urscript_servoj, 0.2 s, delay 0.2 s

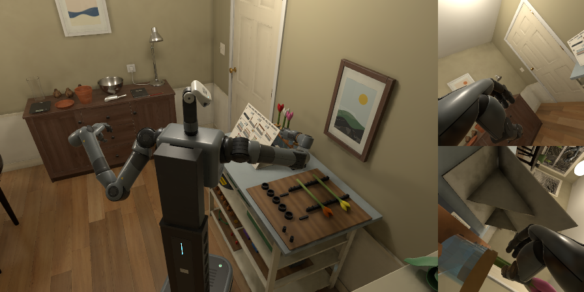R joints 30 71 -52 65 7 44 -18, 698 -427 190, 97 5 -23, -5 100 -2, 26, tips 16 25 124, 25 68 125, 6 68 125, -13 40 67. L joints -40 19 82 128 108 -74 -39, 214 580 295, 58 -1 -82, -81 1 -58, 45, tips 17 -16 123, 26 -77 124, 6 -77 124, -13 -41 67. Torso joints 734. Base. Camera -994 -401 1186, 80 21 -56, 25 -97 0
servoj([0.5271, 1.2426, -0.9026, 1.1323, 0.1142, 0.7728, -0.3201]) # right
rq_move(185) # right
set_thumb([0.016, 0.025, 0.124]) # right
set_index([0.025, 0.068, 0.125]) # right
set_middle([0.006, 0.068, 0.125]) # right
set_ring([-0.013, 0.040, 0.067]) # right
servoj([-0.7058, 0.3235, 1.4318, 2.2405, 1.8795, -1.2873, -0.6862]) # left
rq_move(135) # left
set_thumb([0.017, -0.016, 0.123]) # left
set_index([0.026, -0.077, 0.124]) # left
set_middle([0.006, -0.077, 0.124]) # left
set_ring([-0.013, -0.041, 0.067]) # left
set_torso([0.734])
set_base([0.000, 0.000, 0.0000])

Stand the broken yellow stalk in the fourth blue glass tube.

servoj([0.4885, 1.2676, -0.8767, 1.1775, 0.1229, 0.7647, -0.3312]) # right
set_thumb([0.017, 0.025, 0.124]) # right
set_index([0.026, 0.068, 0.125]) # right
set_ring([-0.013, 0.040, 0.066]) # right
servoj([-0.7062, 0.3219, 1.4337, 2.2411, 1.8812, -1.2881, -0.6870]) # left
set_thumb([0.017, -0.015, 0.124]) # left
set_base([0.000, 0.000, 0.0004])
